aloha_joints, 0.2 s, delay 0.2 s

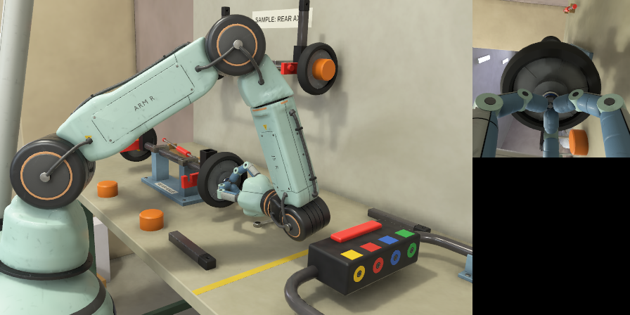R joints 28 40 112 64 103 39, 357 33 99, -1 100 0, -43 -1 -90, 7, tips 0 -13 133, 10 6 133, -9 5 133. Torso joints 157. Base. Camera -215 -772 422, 57 78 -25, 81 -59 2
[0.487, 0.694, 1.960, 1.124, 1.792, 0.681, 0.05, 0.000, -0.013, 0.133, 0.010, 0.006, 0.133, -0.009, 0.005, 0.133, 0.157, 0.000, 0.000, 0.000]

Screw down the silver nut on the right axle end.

[0.484, 0.693, 1.960, 1.126, 1.794, 1.618, 0.00, 0.000, -0.004, 0.127, -0.001, -0.001, 0.124, 0.002, -0.001, 0.124, 0.157, 0.000, 0.000, 0.000]
